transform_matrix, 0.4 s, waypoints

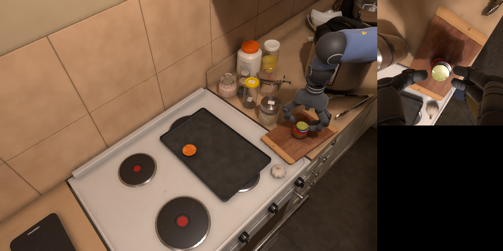R 632 -488 991, 0 0 -100, -95 -30 0, 51, tips 0 -38 161, 15 36 163, -15 36 163. Base. Camera 370 253 1836, 52 -39 -76, -68 -73 -10
matrix: 0.304 -0.953 0.001 0.632 -0.953 -0.304 0.002 -0.488 -0.002 -0.001 -1.000 0.991; gripper: 0.051; thumb: 0.000 -0.038 0.161; index: 0.015 0.036 0.163; middle: -0.015 0.036 0.163
base: 0.000 0.000 0.000

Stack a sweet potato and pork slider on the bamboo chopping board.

matrix: 0.304 -0.953 0.000 0.632 -0.953 -0.304 0.002 -0.489 -0.002 -0.001 -1.000 1.020; thumb: 0.000 -0.037 0.162
